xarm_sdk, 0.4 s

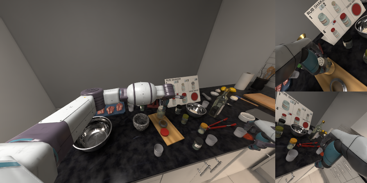R 605 -398 1117, 34 -11 -94, 93 -14 35, 73, tips 21 11 154, 30 105 155, 6 104 155. L 787 54 1033, 0 1 -100, -96 -29 0, 42, tips 22 -25 153, 30 -86 154, 6 -90 155. Base. Camera 135 33 1555, 80 31 -51, 37 -93 0
right.set_servo_cartesian([604.6, -398.2, 1117.1, 159.5, 3.3, 80.4])
right.set_gripper_position(521)
right.move_thumb(21.1, 11.3, 153.8)
right.move_index(29.6, 104.8, 154.8)
right.move_middle(5.7, 104.5, 154.9)
left.set_servo_cartesian([787.5, 53.7, 1033.1, -179.8, 0.6, -73.0])
left.set_gripper_position(299)
left.move_thumb(21.8, -25.4, 153.3)
left.move_index(29.8, -85.6, 154.5)
left.move_middle(6.1, -89.8, 155.3)
base.move(0.0, 0.0, 0.0)

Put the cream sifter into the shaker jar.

right.set_servo_cartesian([604.7, -398.2, 1116.9, 159.5, 3.3, 80.4])
right.set_gripper_position(524)
right.move_thumb(21.2, 11.0, 153.8)
right.move_index(29.5, 105.0, 154.8)
right.move_middle(5.7, 104.6, 155.0)
left.set_servo_cartesian([787.4, 53.7, 1033.0, -179.8, 0.6, -73.0])
left.set_gripper_position(469)
left.move_thumb(21.7, -13.0, 153.3)
left.move_index(29.8, -101.3, 154.5)
left.move_middle(6.1, -103.0, 154.2)
base.move(-0.1, -0.1, 0.0)
